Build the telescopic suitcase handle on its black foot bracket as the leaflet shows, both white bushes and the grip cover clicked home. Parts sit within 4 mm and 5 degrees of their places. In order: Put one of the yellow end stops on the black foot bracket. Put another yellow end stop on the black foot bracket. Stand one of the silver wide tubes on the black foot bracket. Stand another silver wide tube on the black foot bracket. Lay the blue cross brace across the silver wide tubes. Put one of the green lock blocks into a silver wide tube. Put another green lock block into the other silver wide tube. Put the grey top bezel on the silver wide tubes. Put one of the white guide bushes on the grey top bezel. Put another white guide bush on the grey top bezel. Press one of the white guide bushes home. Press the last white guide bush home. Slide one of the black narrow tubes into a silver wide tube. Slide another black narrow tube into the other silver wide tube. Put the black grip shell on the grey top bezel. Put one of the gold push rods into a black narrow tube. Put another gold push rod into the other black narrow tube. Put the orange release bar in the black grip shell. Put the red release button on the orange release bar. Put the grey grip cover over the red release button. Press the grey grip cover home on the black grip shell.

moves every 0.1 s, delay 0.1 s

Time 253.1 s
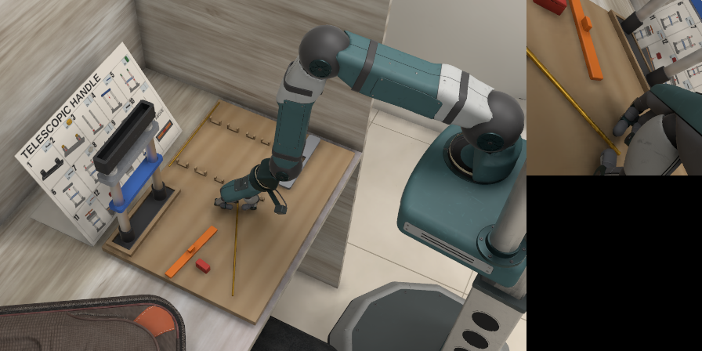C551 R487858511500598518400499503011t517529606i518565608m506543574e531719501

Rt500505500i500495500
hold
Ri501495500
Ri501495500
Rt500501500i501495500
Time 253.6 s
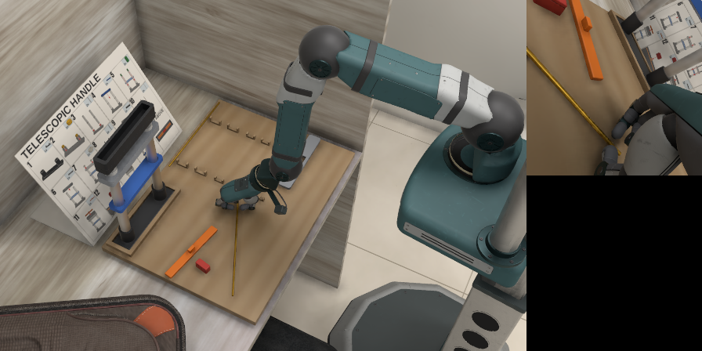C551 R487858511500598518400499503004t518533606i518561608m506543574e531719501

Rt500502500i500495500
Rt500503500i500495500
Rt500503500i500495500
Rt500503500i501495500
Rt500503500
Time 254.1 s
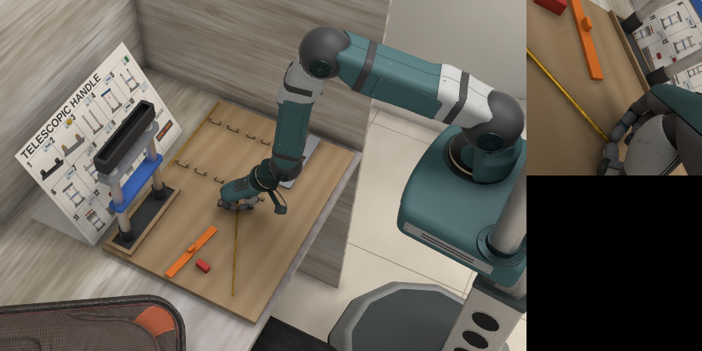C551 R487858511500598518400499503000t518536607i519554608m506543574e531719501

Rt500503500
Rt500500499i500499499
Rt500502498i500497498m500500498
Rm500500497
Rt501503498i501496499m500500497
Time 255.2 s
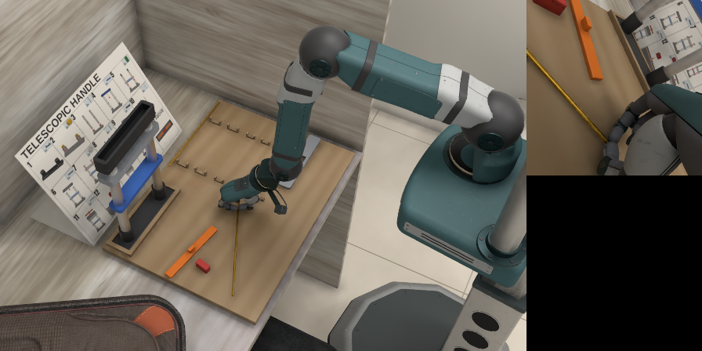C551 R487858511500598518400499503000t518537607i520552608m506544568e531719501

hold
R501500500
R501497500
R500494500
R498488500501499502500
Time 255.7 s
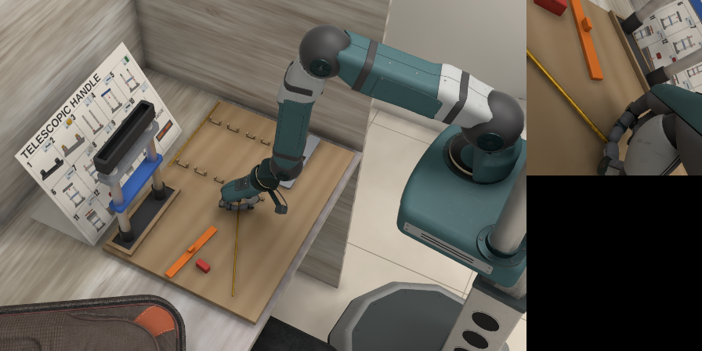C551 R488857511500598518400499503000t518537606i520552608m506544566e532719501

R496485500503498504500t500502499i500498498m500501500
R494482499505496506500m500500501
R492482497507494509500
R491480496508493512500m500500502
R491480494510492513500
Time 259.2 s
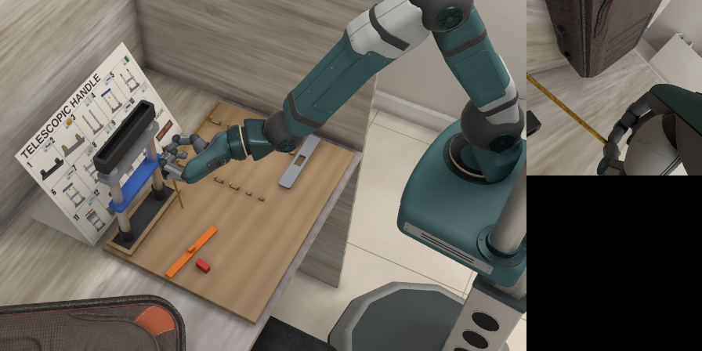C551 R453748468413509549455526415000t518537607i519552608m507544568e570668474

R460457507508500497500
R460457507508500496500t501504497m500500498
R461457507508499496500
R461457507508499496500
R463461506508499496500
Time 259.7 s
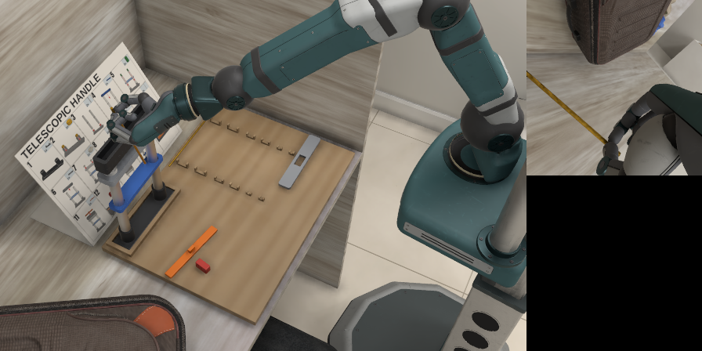C551 R432726472414507550457541420000t518537607i519552607m507544566e569669476

R465466506507499497500
R472475505505499498500
R479486504504499498500
R488495502
R494501501t499504498i500499500
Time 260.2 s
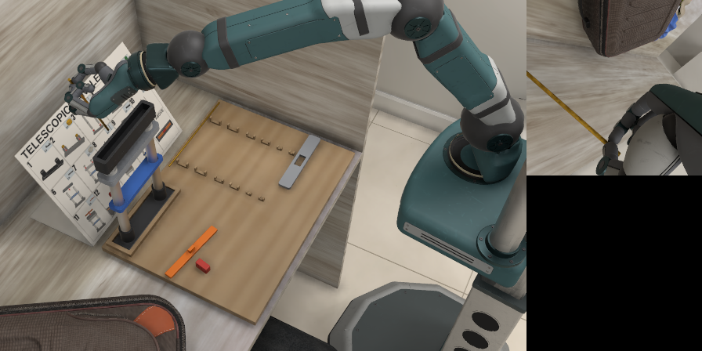C551 R418713475413507549461552424000t519538606i519551607m507544566e560674476

R498503501501500500500t499501500i500499500m500500501
Rm500500502
R500502500t500501499
Rt500502499i500498499m500500501
Rt500503499m500500499
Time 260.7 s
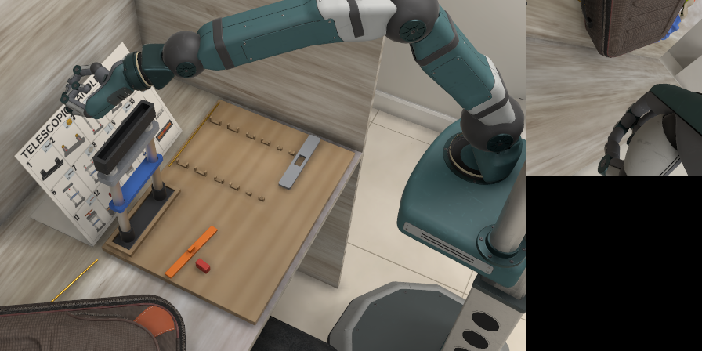C551 R417714475413507549461552424000t518539606i519551607m507544567e559675476

hold
Rt500501500
Rm500500501
Ri500499500
R501501500498501500500t500498500i500503500m500500502
R501503499495502500500t500493502i499510501m500500505
R503506498492503499500t500489500i498515500
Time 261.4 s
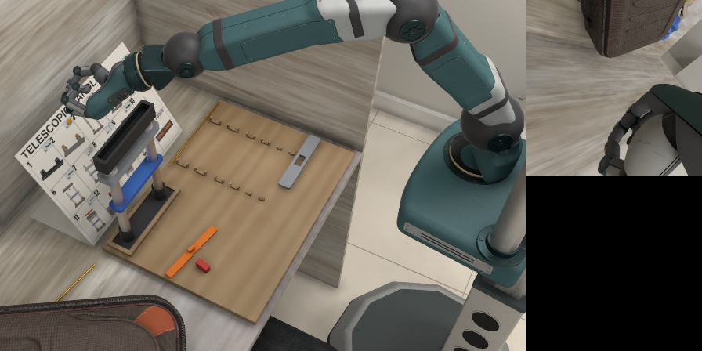C551 R417715475413507549461552424000t518538606i519551607m507544567e559675476

R504509497488504498500t500490500m499501504
R505511497485506498500m499500504
R505513497482507498500m500500502
R506514496481507498500m500500502
R506513496482507498500
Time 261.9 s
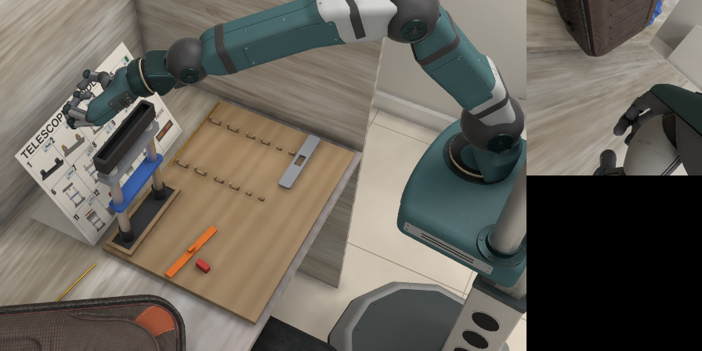C551 R419720474418521553455535418013t518527606i517566607m506544574e559675476

R506513496482507498500
R505514496482507497500
R505514496481508497500
R505514497482508498500
R506514497482508498500
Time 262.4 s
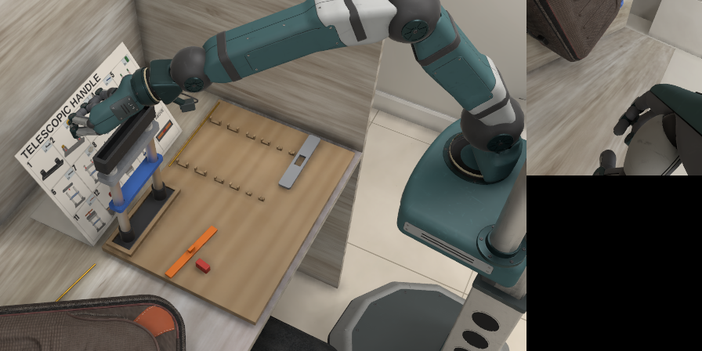C551 R422728472427542553445509417013t518527606i517567607m506544574e559675475

R506513497482508498500
R506513497482508498500
R505514497482508498500
R505514497482508497500
R506514498482508497500
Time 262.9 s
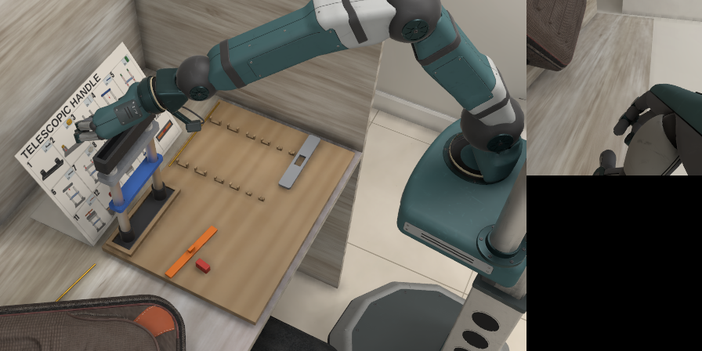C551 R425736470435561546434486427013t518527606i517567608m506544574e559675475

R506514498482508498500
R506514498482508498500
R505514498482509498500
R505514498482509498500
R506515498482509498500
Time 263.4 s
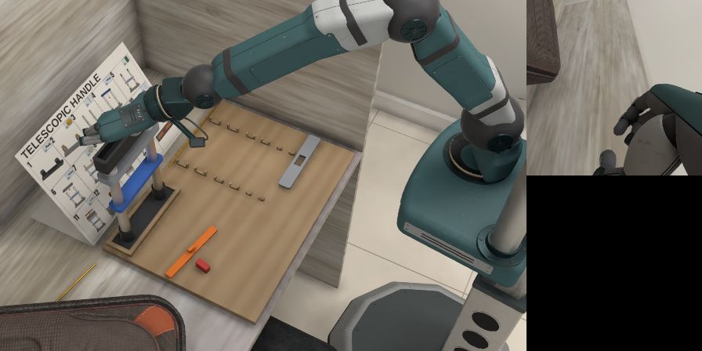C551 R428744469444576533423468445013t518527606i517567608m506544574e559675476

R506515498482509498500
R506515498482509497500
R505515499483509498500
R506515499483509498500
R506515498483509498500
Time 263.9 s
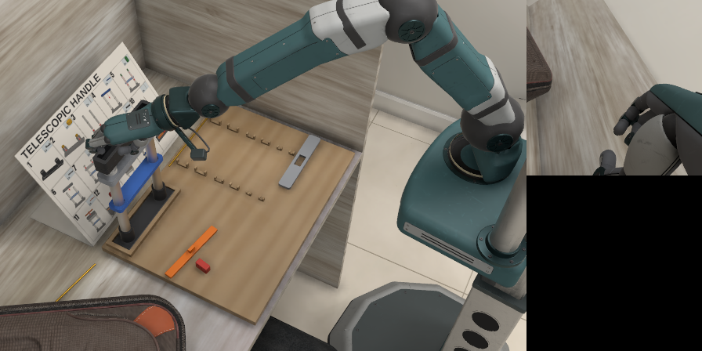C551 R431752467451586515415457470013t518527606i517567608m506544574e558676476

R506515498482509498500
R506516498482509498500
R506515499482509498500
R506515499483509498500
R506515499483509498500
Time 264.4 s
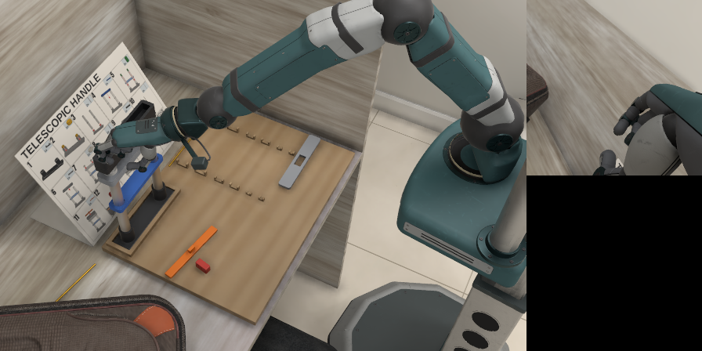C551 R434760465455589495411455499013t518527606i517567608m506544574e557677476

R506517498482509498500
R506516498482509498500
R507517498483509498500
R507515499483509499500
R507516499483509498500
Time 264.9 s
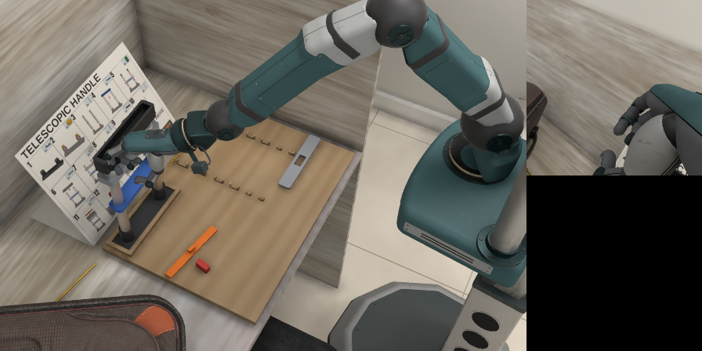C551 R437768463455586474411462526013t518527606i517567608m506544574e555679476

R506517499482509498500
R506517498482509498500
R507517498482509498500
R507516498483509498500
R507517498483509498500
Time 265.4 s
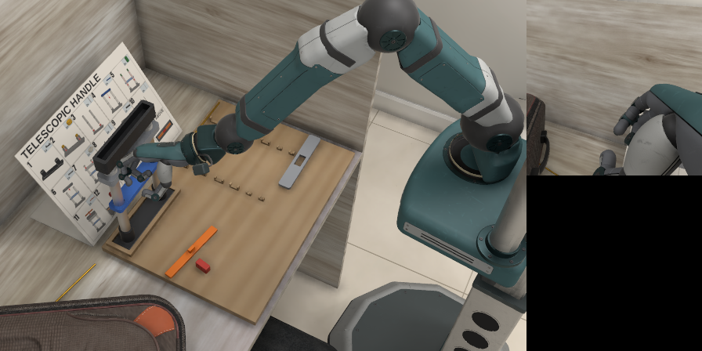C551 R441776462452576456417477550013t518527606i517567608m506544574e552681476

R506517498483509499500
R506516498484508499500
R506514499486507498500
R504509499490505499500
R503506499494503499500
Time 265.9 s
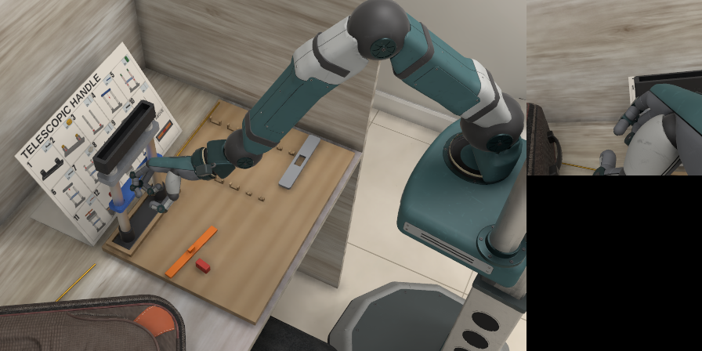C551 R444783460446563443425496566013t518527606i517567608m506544574e548685476

hold
hold
hold
R500501501
R500504501e500504500
R500509500e500509500
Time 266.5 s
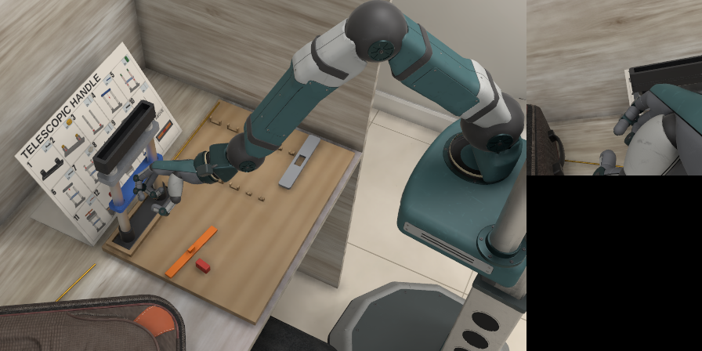C551 R444785460445560442427500568013t518527606i517567608m506544574e548685476

R500514500e500515500
R500518500e500519500
R500522500e499522500
R500526500e497525500
R500526500e497525500
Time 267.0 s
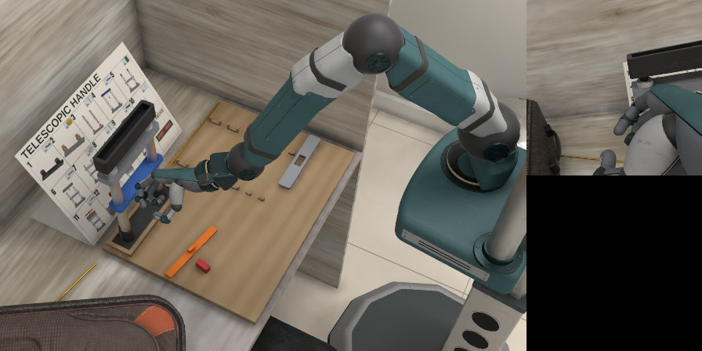C551 R444793460445560442427500568013t518527606i517567608m506544574e547693476

R500523500e499523500
R500521500e500522500
R501521501e500522500
R501522501e500522500
R500521500e500522500
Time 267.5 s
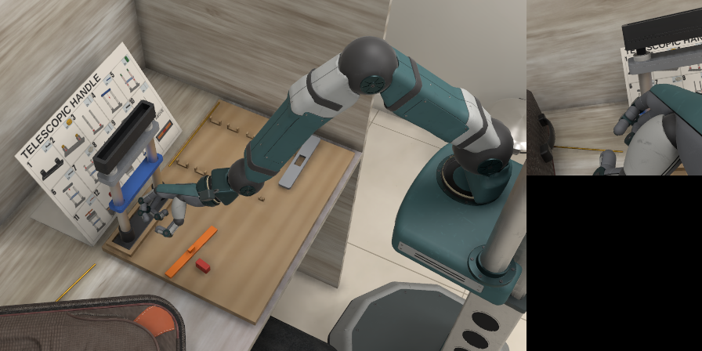C551 R444805460445560442427500568013t518527606i517567608m506544574e547705475

R500522500e500522500
R500523500e499523500
R500522500e500522500
R500520500e501521500
R500521500e500522500
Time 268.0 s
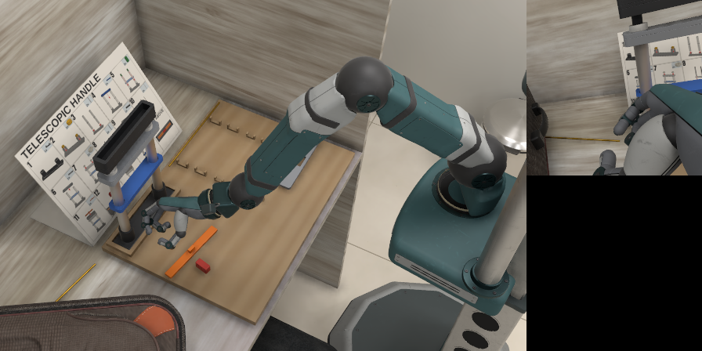C551 R444817460445560442427500568013t518527606i517567608m506544574e547716475

R500521501e500522500
R500522500e500522500
R500522500e500522500
R501522500e500522500
R500521501e500522500
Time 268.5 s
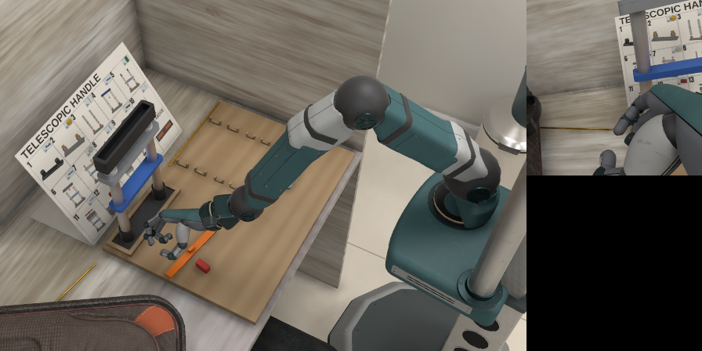C551 R444827460445560442427500568013t518527606i517567608m506544574e547728475

R500521500e500522500
R500521500e500522500
R500522500e500522500
R500522500e500522500
R500521500e500522500
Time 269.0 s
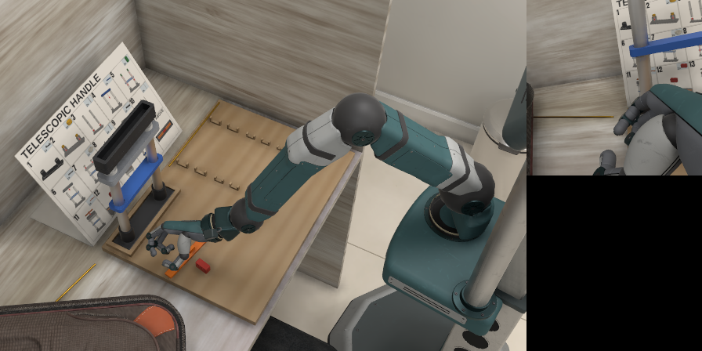C551 R444839460445560442427500568013t518527606i517567608m506544574e547739475

R500519500e502520500
R501514500e503517500
R501509500e502511500
R500504500e501505500
hold
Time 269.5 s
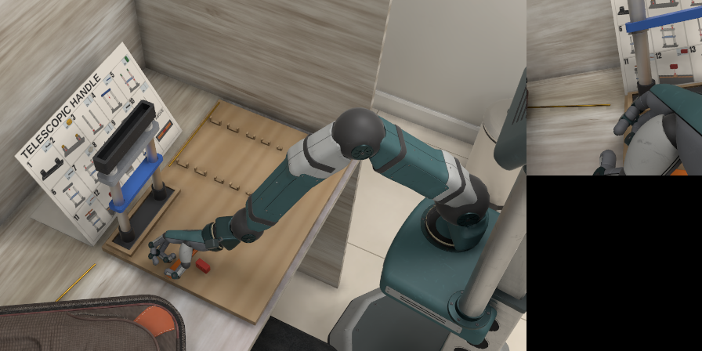C551 R444847460445560442427500568013t518527606i517567608m506544574e548748476

hold
hold
R496501499499500501500
R490502497
R481503495498500501500
R473503493497500502500
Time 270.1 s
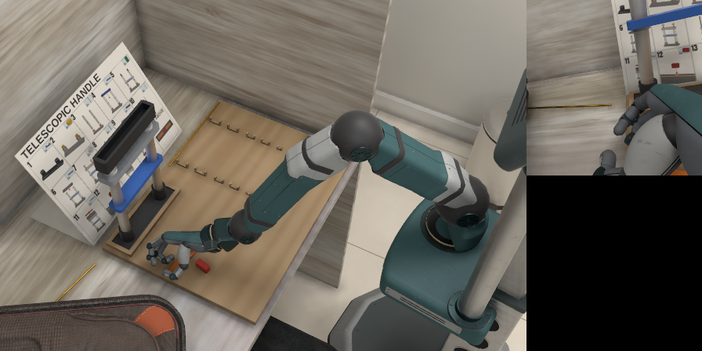C551 R442848459445559441427500568013t518527606i517567608m506544574e547749475

R468504492497500503500
R467505492498500502500
R466505494498500502500
R465505495
R466506497
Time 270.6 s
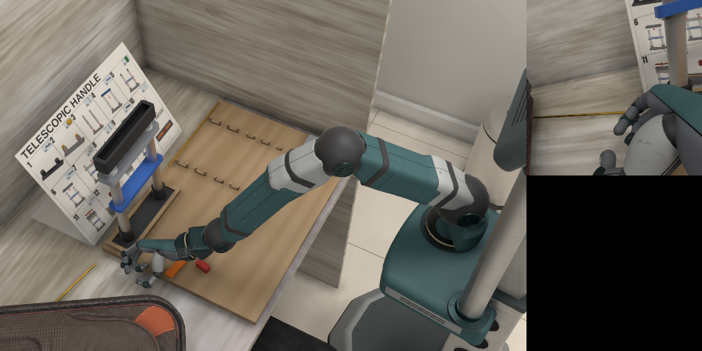C551 R427850455443555439427500569013t518527606i517567608m506544574e539760474

R467505499
R469505502501500500500
R470505505502500499500
R473505507502500498500
R475505509502500498500
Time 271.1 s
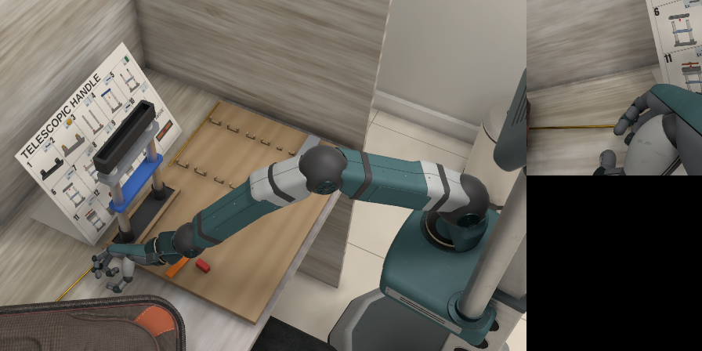C551 R411853454443555439427500569013t518527606i517567608m506544574e532773473

R478505511503500497500
R480505511503500497500
R484505510502500498500
R486506509502500499500
R488507508502500499500
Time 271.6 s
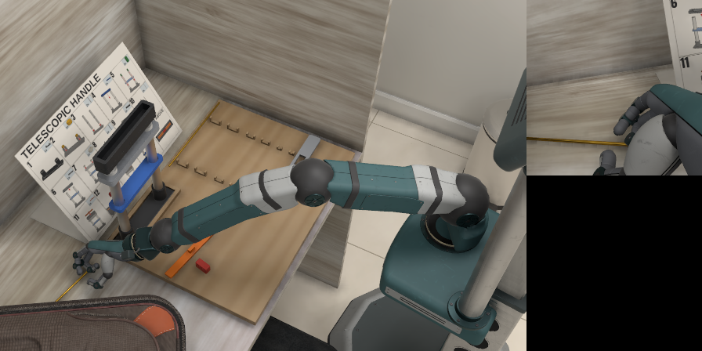C551 R399856459446561442427501569013t518527606i517567608m506544574e528785475

R490507507502500499500
R493506505
R496504504
hold
R499500501500500500500
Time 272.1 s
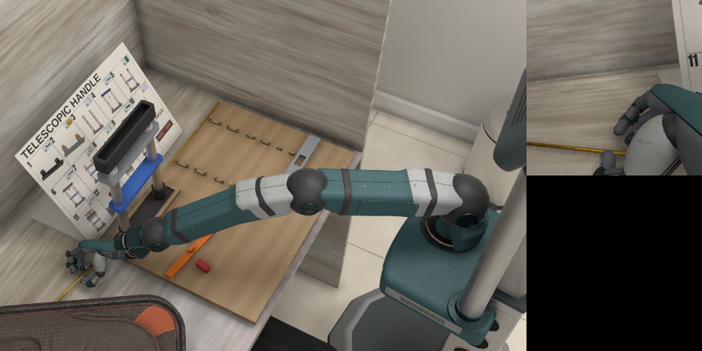C551 R395859461447564444427500569013t518527606i517567608m506544574e526794476

hold
hold
R500502500
R500504500t500503499i501498499m500500499
R500507500t500501500i500500501m500499500
